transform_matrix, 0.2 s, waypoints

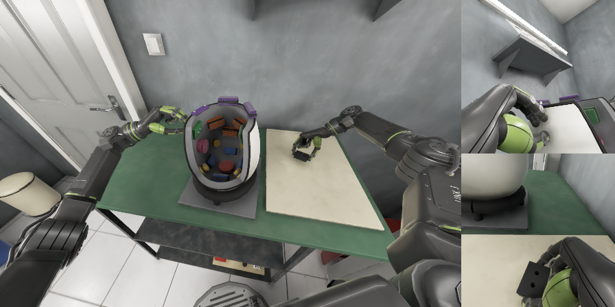R 492 -433 51, -32 35 -88, 74 67 0, 31, tips 15 16 124, 15 79 125, 7 45 62, -10 43 56, -22 42 51. L 548 21 233, -26 -91 -32, -32 39 -86, 12, tips 15 -33 124, 24 -60 126, 6 -60 125, -10 -40 66, -21 -39 59. Base. Camera 105 -22 500, 71 -18 -68, -24 -97 0
right matrix: -0.589 0.740 -0.325 0.492 0.650 0.673 0.353 -0.433 0.480 -0.003 -0.877 0.051; gripper: 0.031; thumb: 0.015 0.016 0.124; index: 0.015 0.079 0.125; middle: 0.007 0.045 0.062; ring: -0.010 0.043 0.056; little: -0.022 0.042 0.051
left matrix: -0.911 -0.318 -0.265 0.548 0.127 0.394 -0.910 0.021 0.393 -0.862 -0.318 0.233; gripper: 0.012; thumb: 0.015 -0.033 0.124; index: 0.024 -0.060 0.126; middle: 0.006 -0.060 0.125; ring: -0.010 -0.040 0.066; little: -0.021 -0.039 0.059
base: 0.000 0.000 0.000

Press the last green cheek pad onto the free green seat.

right matrix: -0.590 0.740 -0.325 0.492 0.650 0.673 0.353 -0.433 0.480 -0.003 -0.877 0.050; gripper: 0.016; thumb: 0.016 0.038 0.119; index: 0.018 0.057 0.121; ring: -0.010 0.043 0.055
left matrix: -0.910 -0.318 -0.265 0.548 0.127 0.394 -0.910 0.021 0.393 -0.862 -0.318 0.233; ring: -0.010 -0.040 0.067
